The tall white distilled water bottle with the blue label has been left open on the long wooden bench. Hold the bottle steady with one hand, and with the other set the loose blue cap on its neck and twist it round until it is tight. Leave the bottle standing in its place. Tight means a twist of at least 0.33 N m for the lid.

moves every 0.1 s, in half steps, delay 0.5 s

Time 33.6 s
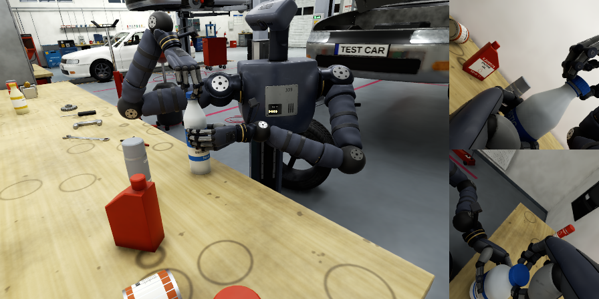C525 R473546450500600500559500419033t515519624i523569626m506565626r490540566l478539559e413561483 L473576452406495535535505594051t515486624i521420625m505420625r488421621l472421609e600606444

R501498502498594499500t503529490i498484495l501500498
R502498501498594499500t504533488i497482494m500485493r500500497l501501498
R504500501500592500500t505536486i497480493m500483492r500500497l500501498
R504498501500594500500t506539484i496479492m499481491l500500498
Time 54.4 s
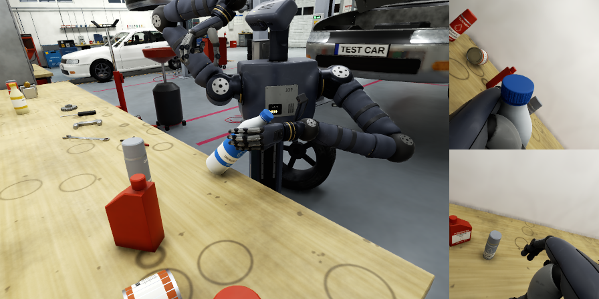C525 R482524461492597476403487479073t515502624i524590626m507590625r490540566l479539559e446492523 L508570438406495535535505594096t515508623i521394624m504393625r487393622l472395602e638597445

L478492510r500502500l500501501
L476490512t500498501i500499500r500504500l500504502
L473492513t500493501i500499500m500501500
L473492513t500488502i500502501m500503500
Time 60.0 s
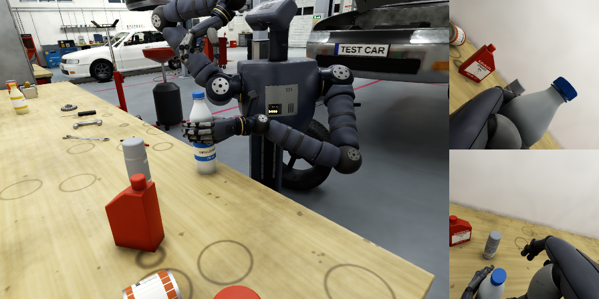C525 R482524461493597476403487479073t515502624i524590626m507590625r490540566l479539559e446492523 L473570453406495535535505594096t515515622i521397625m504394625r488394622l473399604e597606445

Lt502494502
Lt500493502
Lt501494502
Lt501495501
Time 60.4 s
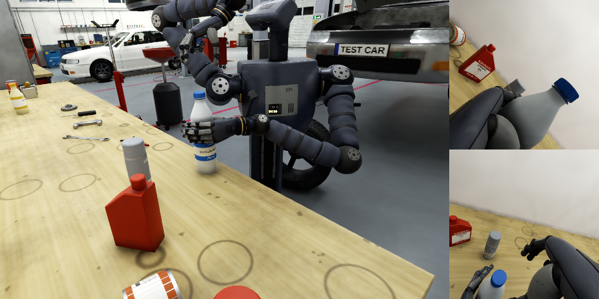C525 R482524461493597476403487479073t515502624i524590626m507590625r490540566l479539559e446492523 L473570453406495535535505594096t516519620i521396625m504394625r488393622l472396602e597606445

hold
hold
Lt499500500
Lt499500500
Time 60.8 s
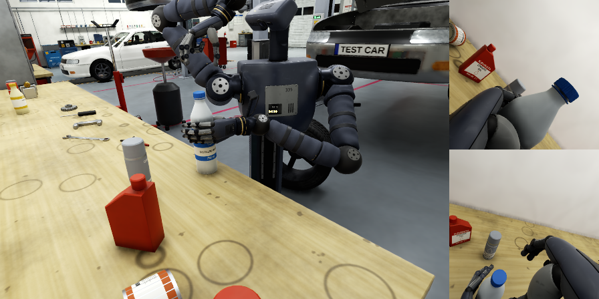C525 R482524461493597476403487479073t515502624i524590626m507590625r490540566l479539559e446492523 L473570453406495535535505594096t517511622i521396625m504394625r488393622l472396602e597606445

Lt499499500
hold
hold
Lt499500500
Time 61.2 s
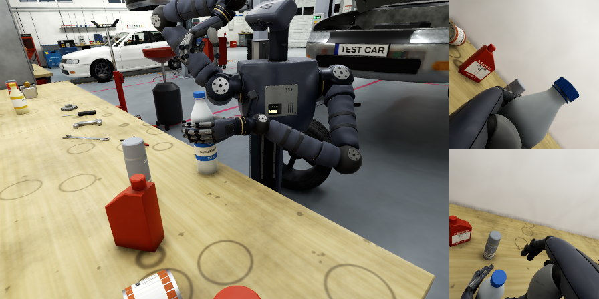C525 R482524461493597476403487479073t515502624i524590626m507590625r490540566l479539559e446492523 L473570453406495535535505594096t518508623i521396625m504394625r488393622l472396602e597606445

hold
hold
hold
hold
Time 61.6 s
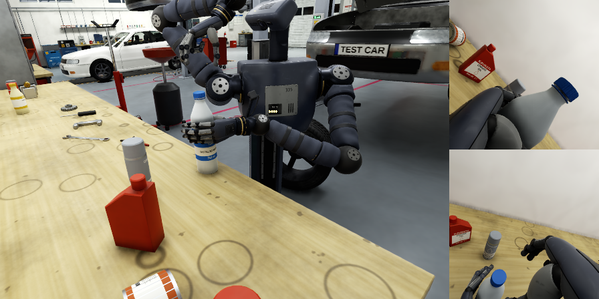C525 R482524461493597476403487479073t515502624i524590626m507590625r490540566l479539559e446492523 L473570453406495535535505594096t517507623i521396625m504394625r488393622l472396602e597606445

hold
hold
hold
hold
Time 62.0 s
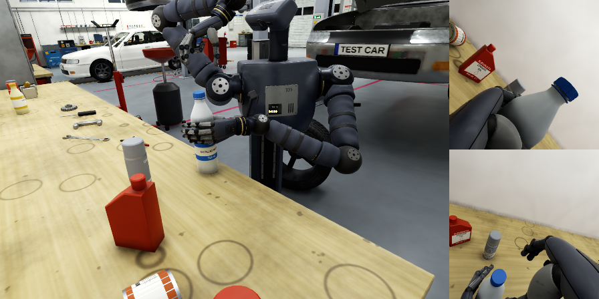C525 R482524461493597476403487479073t515502624i524590626m507590625r490540566l479539559e446492523 L473570453406495535535505594096t517508623i521396625m504394625r488393622l472396602e597606445

Lt499499500
hold
hold
hold
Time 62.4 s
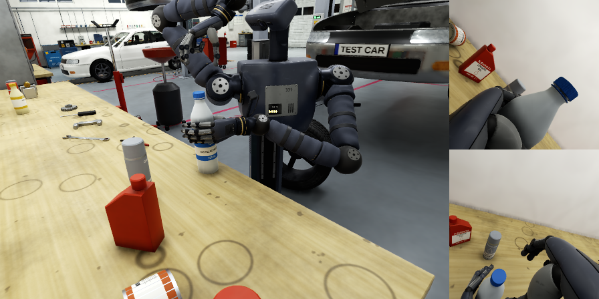C525 R482524461493597476403487479073t515502624i524590626m507590625r490540566l479539559e446492523 L473570453406495535535505594096t517508623i521396625m504394625r488393622l472396602e597606445

hold
hold
hold
hold
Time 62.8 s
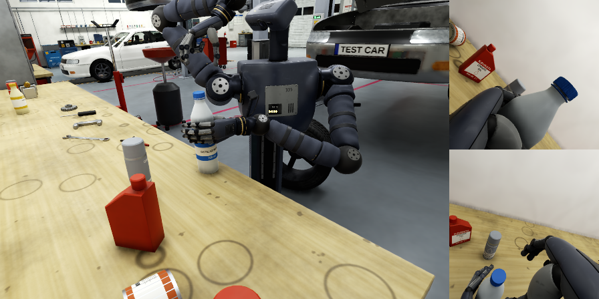C525 R482524461493597476403487479073t515502624i524590626m507590625r490540566l479539559e446492523 L473570453406495535535505594096t516507623i521396625m504394625r488393622l472396602e597606445

hold
hold
hold
hold
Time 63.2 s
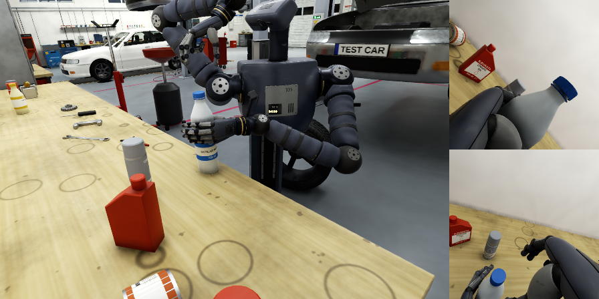C525 R482524461493597476403487479073t515502624i524590626m507590625r490540566l479539559e446492523 L473570453406495535535505594096t516507623i521396625m504394625r488393622l472396602e597606445

hold
hold
hold
hold
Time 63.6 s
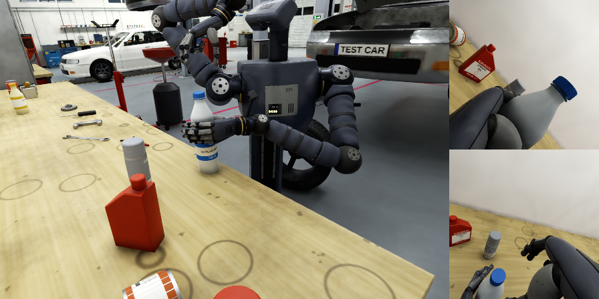C525 R482524461493597476403487479073t515502624i524590626m507590625r490540566l479539559e446492523 L473570453406495535535505594096t516507623i521396625m504394625r488393622l472396602e597606445

hold
hold
hold
hold
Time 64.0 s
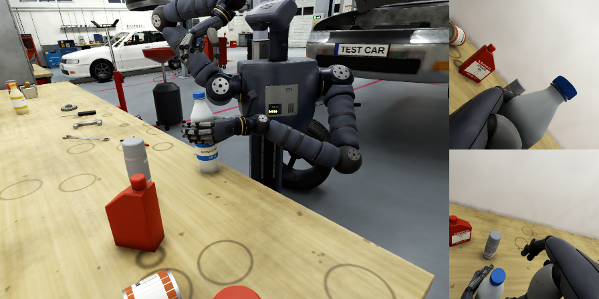C525 R482524461493597476403487479073t515502624i524590626m507590625r490540566l479539559e446492523 L473570453406495535535505594096t516507623i521396625m504394625r488393622l472396602e597606445

hold
L509500496
L523500492e526494491
L542500483e548490487
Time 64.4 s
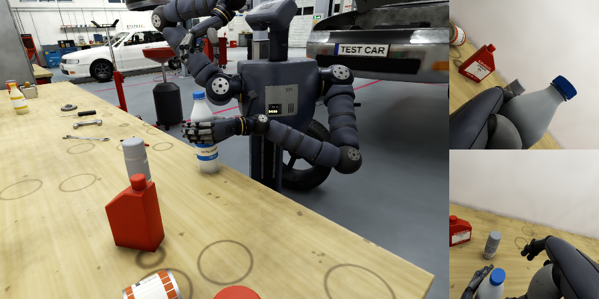C525 R482524461493597476403487479073t515502624i524590626m507590625r490540566l479539559e446492523 L473570453406495535535505594096t516507623i521396625m504394625r488393622l472396602e597606445

L565498475e572488489
L582496467t500501501e592484491
L593492464e604476492
L593486466t500502501e603468496
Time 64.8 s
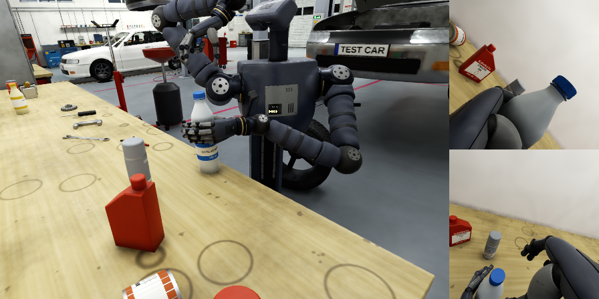C525 R482524461493597476403487479073t515502624i524590626m507590625r490540566l479539559e446492523 L474570453406495535534505594096t516507623i521396625m504394625r488393622l472396602e600606444

L581480471t499503500e594462500
L563480476t500503499e572464502
L544486484
L526490491
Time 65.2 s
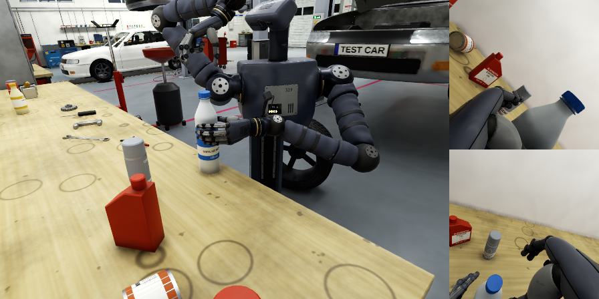C525 R482524461493597476403487478073t515502624i524590626m507590625r490540566l479539559e446492523 L489570447406495535534505594096t516508623i521396625m504394625r488393622l472396602e619602442

hold
hold
hold
hold
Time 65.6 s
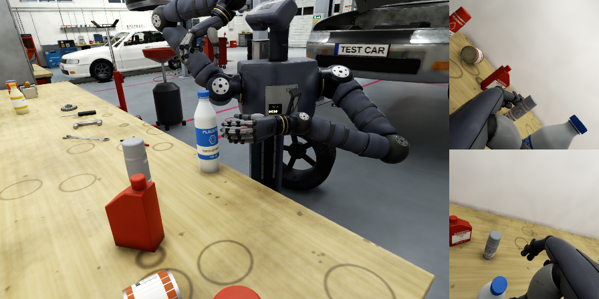C525 R482524461493597476403487478073t515502624i524590626m507590625r490540566l479539559e446492523 L506566441406495535534505594096t515512623i521396625m504393625r488393622l472396602e635595442

L495514505
L489530509
L480550517
L473568523
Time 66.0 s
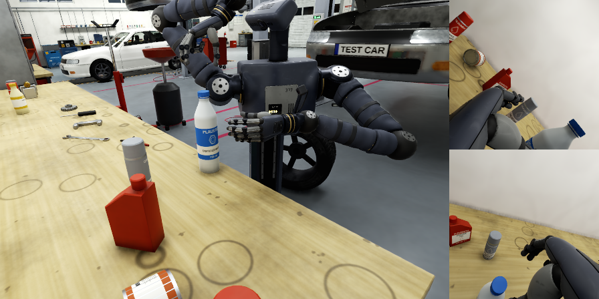C525 R482524461493597476403487479073t515502624i524590626m507590625r490540566l479539559e446492523 L508565440406495535535505594096t516512623i521396625m504393625r488393622l472396602e637594442

L465580527e470570546
L460584530e465568550
L449572533e451564546
L436552534e437552538
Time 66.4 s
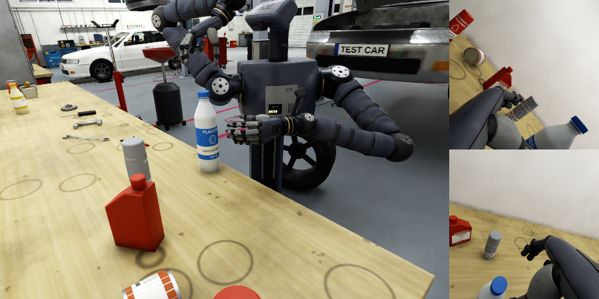C525 R482524460493597476403487479073t515502624i524590626m507590625r490540566l479539559e446492523 L506569442406495535535505594096t516512623i521396625m504393625r488393622l472396602e634600446

L433530531e433536524
L441516525t499492502i500504501m500504500r500504500l500503502e439522516
L456508516i500505501m500505500r500505500
L468504512i500504500m500505500r500505500l500503502
